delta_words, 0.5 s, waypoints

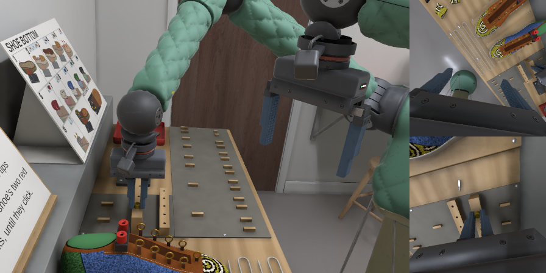R -103 462 680, 0 100 0, -99 0 -11, 13. L 157 206 461, 0 100 0, -74 0 68, 110. Camera 524, 4 40 92, 100 -10 0

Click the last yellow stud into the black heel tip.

R left 2 up 72 away 10 tipaway 0 close 13 L right 0 tipaway 0
